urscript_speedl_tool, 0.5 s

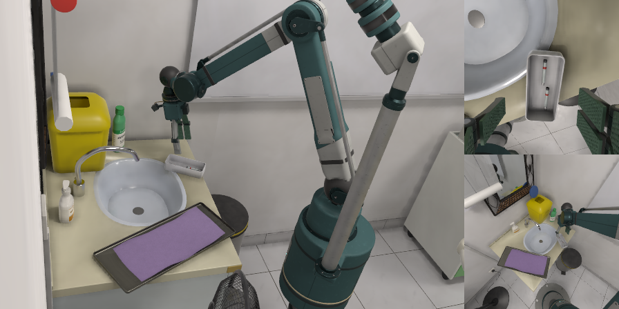R -16 1198 1792, 25 97 -4, 15 0 99, 108. Camera 1338, 10 56 82, 99 -17 0

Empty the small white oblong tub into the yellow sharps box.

speedl(in_tool([0.000, 0.003, 0.022, 0.03, -0.02, 0.11]), a=5)
rq_move(88)
